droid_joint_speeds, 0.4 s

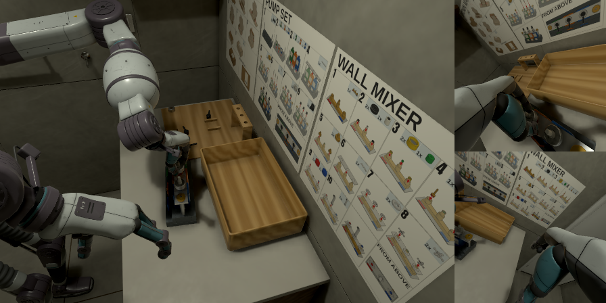R joints 61 60 -17 125 60 -99 38, 613 -356 1209, 0 0 -100, 100 0 0, 119, tips 21 -14 152, 30 130 154, 6 130 154. L joints 115 19 -106 99 72 -103 140, 697 10 1038, -2 -1 -100, -49 -87 2, 13, tips 22 -35 153, 23 -83 154, 9 -54 86. Torso joints 514. Camera 765 -637 1711, 10 72 -69, 99 -11 2

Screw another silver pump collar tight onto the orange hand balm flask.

[-0.02, 0.01, 0.01, -0.01, 0.00, 0.02, -0.01, 0.00, 0.000, 0.000, 0.000, 0.000, 0.000, 0.000, 0.000, 0.000, 0.000, 0.13, 0.42, -0.18, 0.44, -0.60, 1.15, -1.60, 1.00, 0.000, 0.000, 0.000, 0.000, 0.000, 0.000, 0.000, -0.001, -0.016, 0.003]
